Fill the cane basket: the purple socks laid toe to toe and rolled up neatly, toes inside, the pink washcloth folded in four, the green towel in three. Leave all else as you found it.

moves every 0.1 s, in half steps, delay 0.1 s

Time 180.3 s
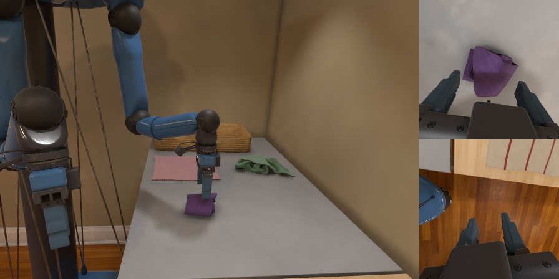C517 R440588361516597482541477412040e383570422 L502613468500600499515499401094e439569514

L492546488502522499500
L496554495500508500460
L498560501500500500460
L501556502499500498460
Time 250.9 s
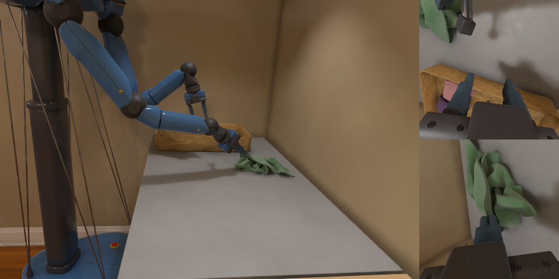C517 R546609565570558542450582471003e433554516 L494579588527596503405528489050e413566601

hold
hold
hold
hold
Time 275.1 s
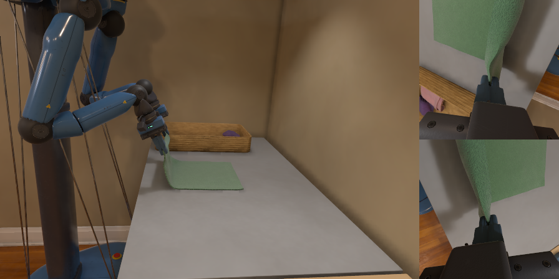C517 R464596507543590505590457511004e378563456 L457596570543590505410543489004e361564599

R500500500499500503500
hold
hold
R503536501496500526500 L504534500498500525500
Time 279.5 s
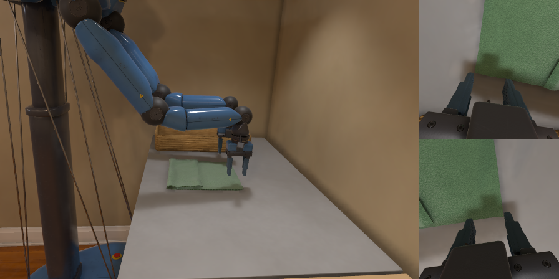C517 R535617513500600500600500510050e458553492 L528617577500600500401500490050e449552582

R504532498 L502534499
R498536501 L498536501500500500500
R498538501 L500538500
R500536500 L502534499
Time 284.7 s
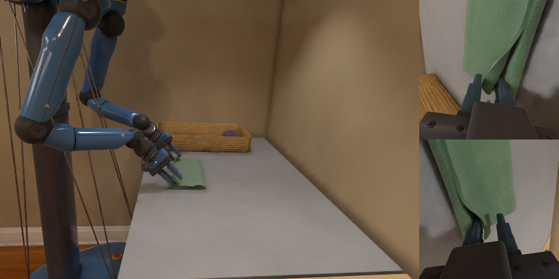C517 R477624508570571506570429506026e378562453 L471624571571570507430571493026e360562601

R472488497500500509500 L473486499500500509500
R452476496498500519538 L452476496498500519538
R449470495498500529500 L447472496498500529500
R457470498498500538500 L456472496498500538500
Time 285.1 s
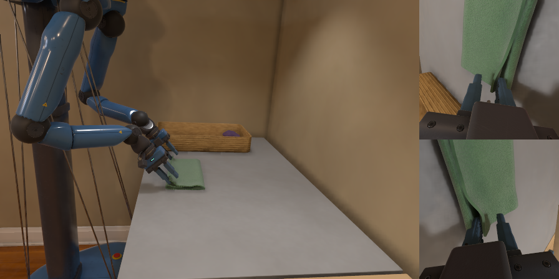C517 R472621507566575506575434507026e377561450 L465621571566575506425566493026e357561604

R478476501496500544500 L480478496496498544500
R503484507496498548500 L506484495494498549500
R530490513495496551500 L531490495495500551500
R543494513496496548500 L544492495495500546500
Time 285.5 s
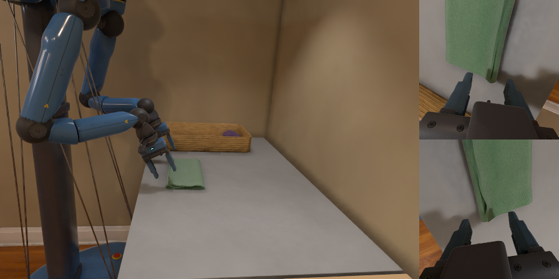C517 R466616507539592504592461508064e379564458 L460616570539592504409539490062e363565597

R533494509498498529500 L533494496496500530500
hold
hold
hold
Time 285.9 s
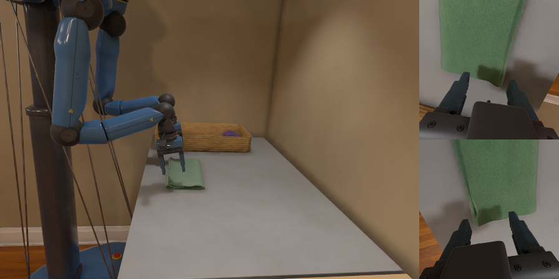C517 R473615509517598502598483510064e392569470 L467616569517599502402517490064e379569589

hold
L503500501
R505502502 L507500501
R505500502
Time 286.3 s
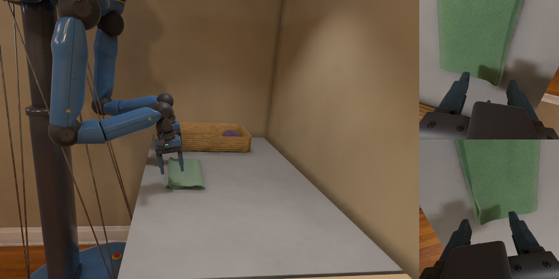C517 R472615509518598502598482510064e392569470 L465615569518598502402518490064e379569589

hold
L498500501
hold
R500500500
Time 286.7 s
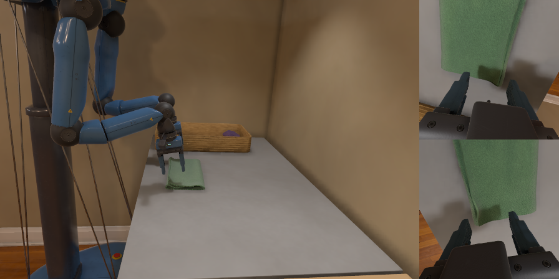C517 R473615509518598502598482510064e393569471 L466615569518598502402518490064e380569588

R499510498 L500510500
R498528496 L499526498
R497540495 L497538499
R497544495 L496542500
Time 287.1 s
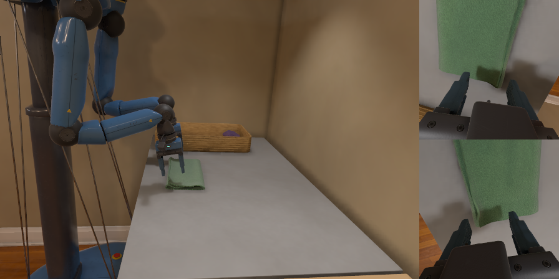C517 R473618509518598502598482510064e392569470 L466618569517598502402518490064e379569589

R496542495 L497542499
R497540497 L499540498
R501532497500500500486 L500530500500500500486
R504516500 L503514501
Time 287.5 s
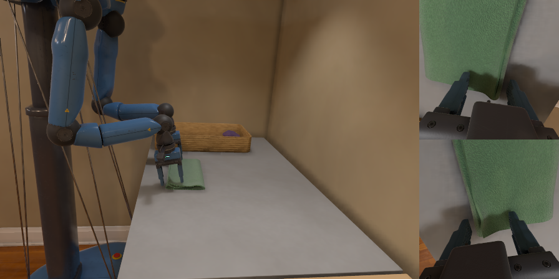C517 R472627508518598502598482510064e391569470 L466627569518598502402518490064e378569589

R507506501500500500474 L507506501500498500474
R513506500 L512504501
R520506500500500500467 L514504502500500500490
R520508500500500500500 L519504502500500500490
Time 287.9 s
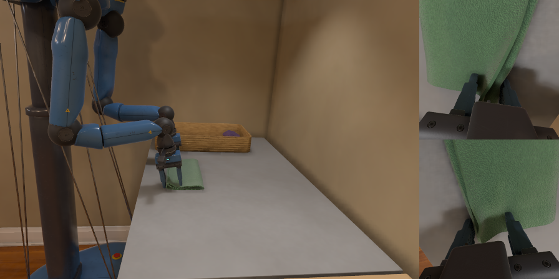C517 R473629508517598502598482510045e392569471 L467629569518598502402518489038e380569588

R518506501500500500490 L519504502501500502490
R521506502500500500490 L521504503501500502490
R519508502498500501490 L519506502499500503490
R512508501499500503490 L512506501499500503490
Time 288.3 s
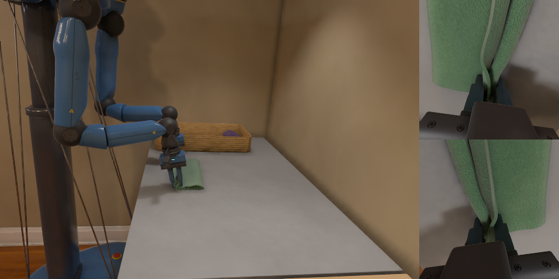C517 R477629508518598503598482510020e395570473 L471629570518598502402518489020e383570587

R504508500499500503491 L504506500501500502491
R502508499499500503491 L503506501500500500491
R502508499499500503491 L503508501500500500492
L503508501499500503492
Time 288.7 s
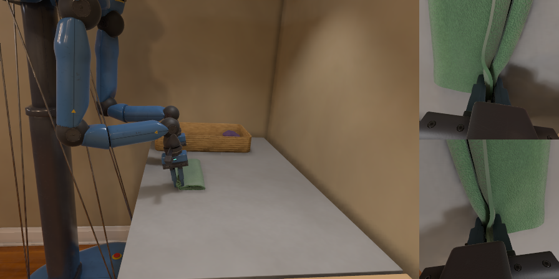C517 R479629509518598502598482510016e396570473 L472629570518598502402518489015e384570587

R509492500499500498500 L510488502500500500492
R522458501500500491500 L523456503501500493500
R534432502501500488493 L535430504501500488493
R539420504500500487493 L540420506502500486494
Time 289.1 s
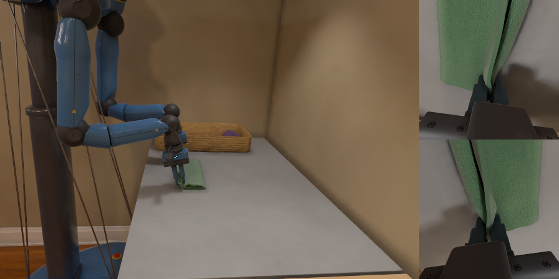C517 R481625509521598502597479510014e396570473 L474624570520598502403521489012e385570587

R542416505502500486493 L540418506502500486494
R542416505502500486500 L542416505500498487494
R546416505500500487500 L546416505501498488500
R553412506500500487500 L553412506503500488500
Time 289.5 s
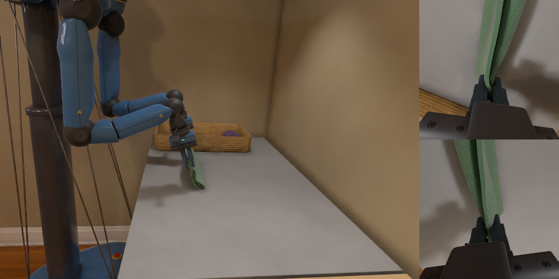C517 R489609510529596504595471510012e401570476 L482609571529596503405529490011e390570586

R558410506500500487500 L559410508502500486500
R561412507500500487500 L561412509502498486500
R562412507501498488500 L561414509500498487500
R562412507501498488500 L561414509500498487500
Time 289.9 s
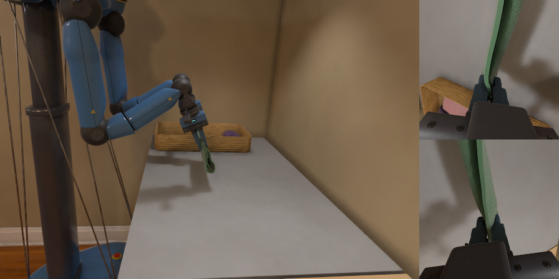C517 R502587511539592504591461510012e413570481 L496587573539592505409539489011e403570583

R549434506501500488500 L549432506502498490500
R523470503 L523468503
hold
R497498499
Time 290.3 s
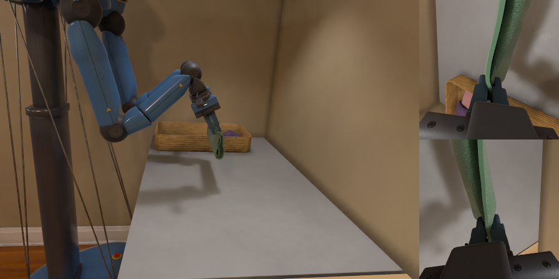C517 R512574513545589505589455510012e425568485 L506574574544590506411544489011e415568581

hold
hold
hold
R500502500 L500500500
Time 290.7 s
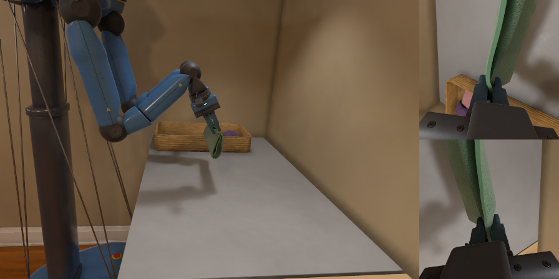C517 R512574512545589506588454510012e425568485 L505574574544589506411545489011e415568581

R497500499
hold
L498498501
hold
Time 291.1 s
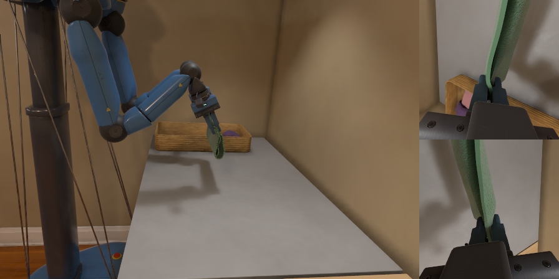C517 R512574512545589506588454510012e425568485 L505574574544589506411545489011e415568581

L500500500499500498500
L500500500
hold
hold
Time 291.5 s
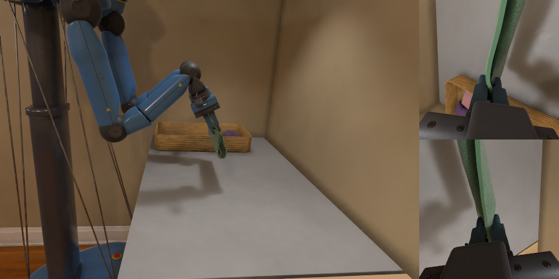C517 R512574512545589506588455510012e425568485 L505574574545589505411545489011e415568581

hold
hold
hold
hold
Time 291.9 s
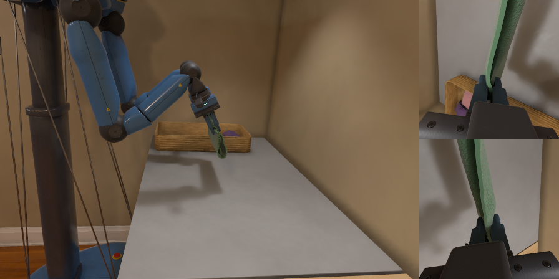C517 R511574512545589506588454510012e425568485 L505574574545589505411545489011e415568581

hold
hold
hold
hold
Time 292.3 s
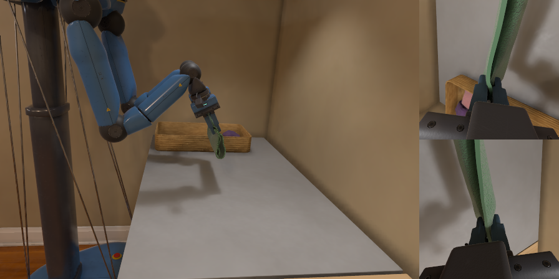C517 R512574512545589506588454510012e425568485 L505574574545589505411545489011e415568581

hold
hold
hold
hold
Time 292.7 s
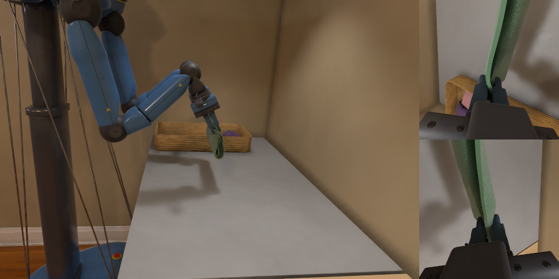C517 R511574512545589506588454510012e425568485 L505574574545589505411545489011e415568581

hold
hold
hold
hold
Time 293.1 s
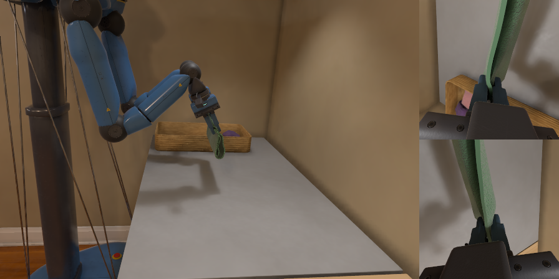C517 R511574512545589506588454510012e425568485 L505574574545589505411545489011e415568581

hold
hold
hold
hold
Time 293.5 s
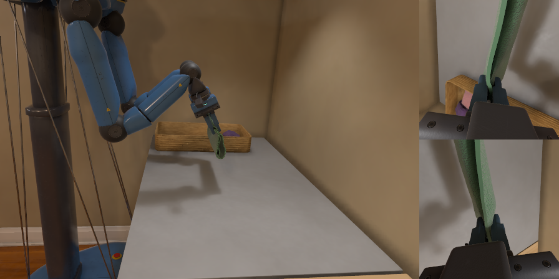C517 R511574512545589506588454510012e425568485 L505574574545589505411545489011e415568581

hold
B500500503
B500500509
B500500518
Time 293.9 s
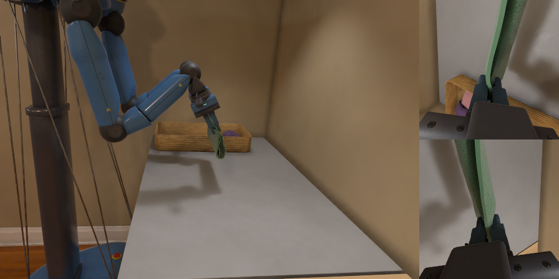C517 R512574513545589506588454511012e425568485 L505574574545589506411545489011e415568581

B500500527
B500500535
B500500543
B500500551
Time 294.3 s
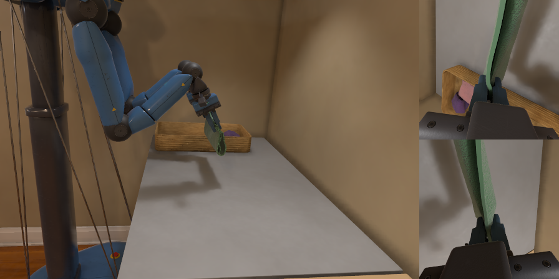C517 R512574523545589509587454517012e428568489 L501574584544589509413545482011e410568584

B500500558
B499500564
B499500569
B500500573
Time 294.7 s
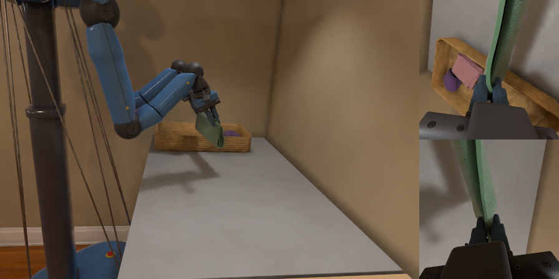C517 R512574543543589516584454530012e434568498 L492574601542589515416545469011e400568588

L498498501 B500500577
B500500579
R500500500500500500495 B500500580
R499500498500500500495 B500500581
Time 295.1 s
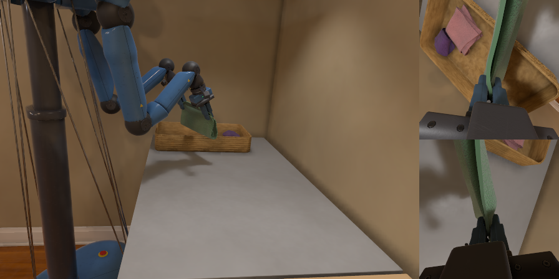C517 R504574576537589526573454551011e440568511 L469574627537589526427545449011e386568591

R499498498500500500495 B499500580
B499500578
B500500576
B500500572
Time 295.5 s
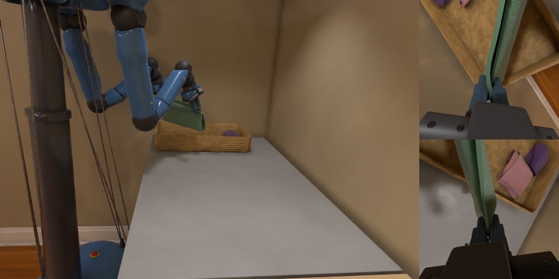C517 R488574605530589534559455567010e442568526 L443574646530589534442545433011e370568591

B500500567
B500500561
B500500555
B499500548
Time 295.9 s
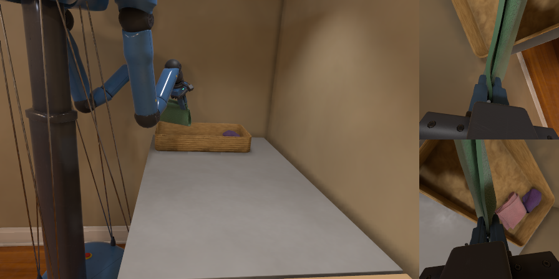C517 R470574626522589540544455577010e441568539 L417574657522589539457545422011e358568588

B499500540
B500500532
B500500524
B500500515
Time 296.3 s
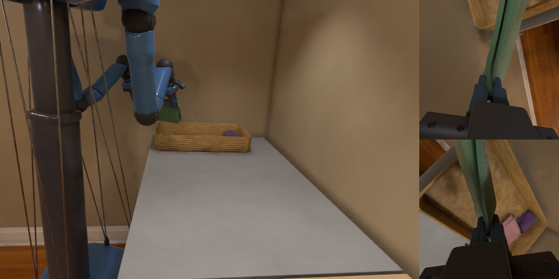C517 R457574636517589542534454582010e439568547 L400574660517589542467545417011e350568584

hold
hold
hold
hold
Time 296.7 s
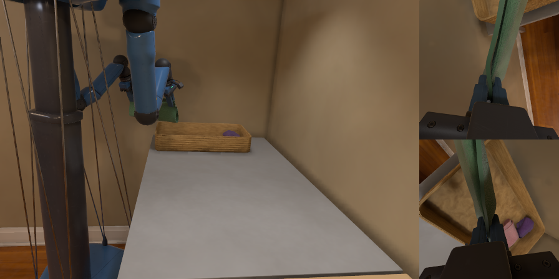C517 R454574638516589543532455583010e439568548 L397574661516589542469545416011e349568584

R500500500
hold
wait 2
R500500500500500500500
hold
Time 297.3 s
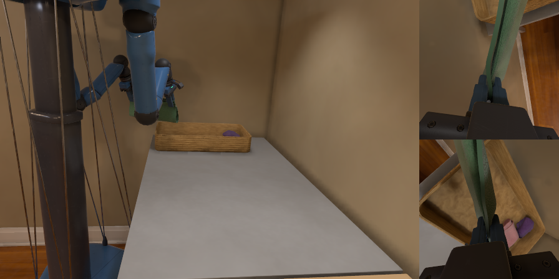C517 R454574638516589543532455583010e439568548 L397574661516589542469545416011e349568584

hold
R536496525499494498500 L533498505500494500500
R572496551497488499500 L567496511497488499500
R588496563498484501500 L581496513496486500500
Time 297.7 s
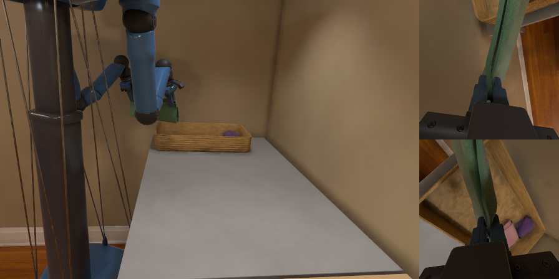C517 R457574640515589543531455584010e440568551 L399574661515589543471545416011e350567585

R589498565498484501500 L583498513498484501500
R588496561497482499500 L580496512498484501500
R584494558497482499500 L578494511497484499500
R582494559497482499500 L575494510497482499500
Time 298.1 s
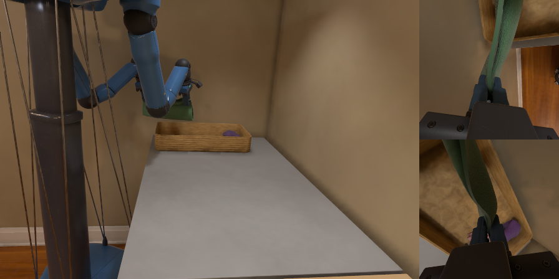C517 R476574654510590542521457588010e449562565 L417573664509590542480543412011e363562592

R581494562497480499500 L575496510497482499500
R583496561497476499500 L576498511496478500500
R581500557496472500500 L574502512496474500500
R562516544496470500500 L557516509496472500500
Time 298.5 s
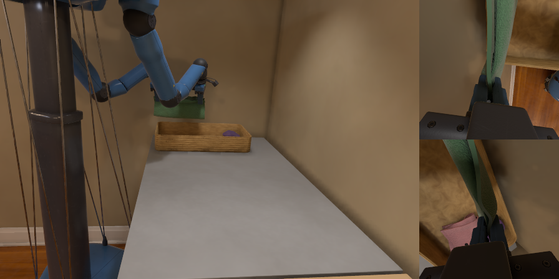C517 R494573667503592540508460591010e461552578 L434573667503592540494540409011e376554598

R538534529497472497500 L535536504496474500500
R515558513498482496500 L513560500497484499500
R501576502 L499578498
R497586497 L495586498
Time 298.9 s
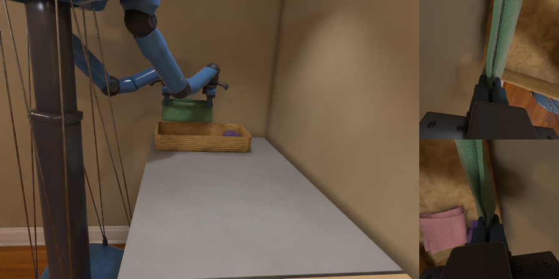C517 R504579674496593537492463592010e468544585 L443578668496593537509538408010e384548601

R498584496 L496588495
R503578479 L500580476
R506568455 L503570454502500499500
R507558439504498500500 L503560439504500500500
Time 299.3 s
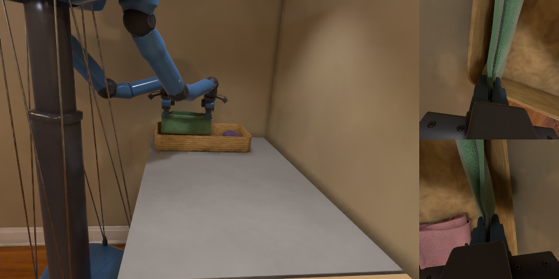C517 R504599673496593537491463592010e467547581 L443599666496593537510537408010e381552598

R507550433509498500500 L504554432509500500500
R506548431512498501500 L504552432511500499500
R506552436513500500500 L504554437512500501500
R504558447513500500500 L504556447513500500500
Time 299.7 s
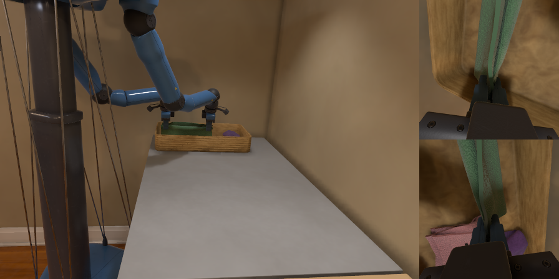C517 R505610661496591541491459591010e463557568 L445610654496591541510541410010e377557589

R505558458513500500500 L502556457513500500500
R504536476509498500500 L500536476509500500500
hold
hold
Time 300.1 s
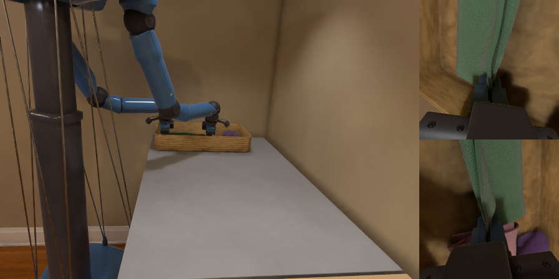C517 R507622649495587549491450586010e460562558 L445622643495587550510550414010e375560583

hold
R500498500500500500520 L500500500501500502520
hold
hold
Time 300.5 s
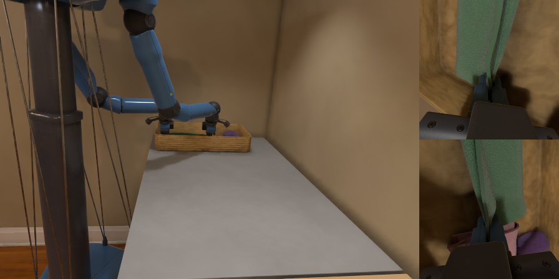C517 R506622650494587549491451586010e460562558 L445622643495587549509550414010e376559583

R500500500502500499500
hold
hold
hold
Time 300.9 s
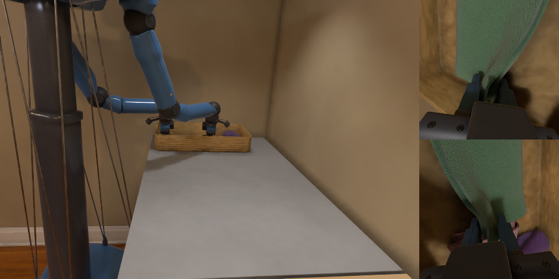C517 R507622649495587550491450586030e460562558 L445622643495587550509550414030e376559583

L500498500
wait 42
R499498498 L499498498
R501484482498500501500 L501484482497500499500
R505464463494500501500 L502464462494500501500
